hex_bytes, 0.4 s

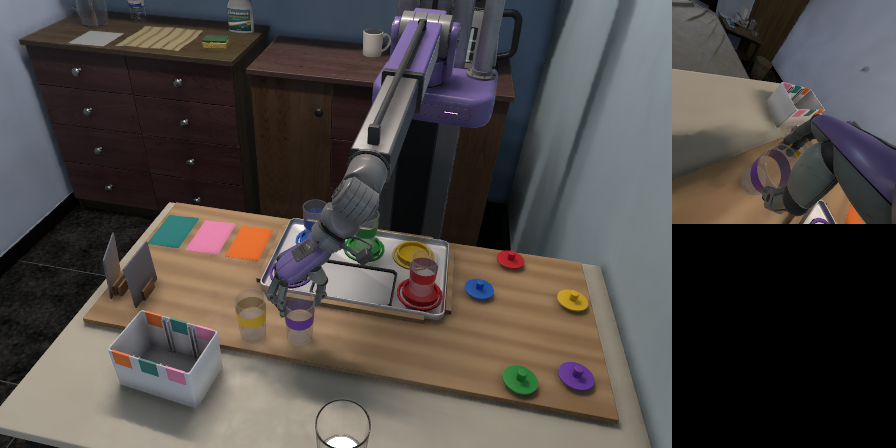R -53 719 706, 0 100 0, -94 0 -35, 52, tips 15 12 122, 23 79 123, 6 79 123, -8 30 74, -17 31 65. Base. Camera 1662, 1 60 80, 100 -2 0

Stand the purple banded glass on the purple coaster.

6C27BF68F8008008009987FA8108008008008008008008008027F47D48088007D0800800800
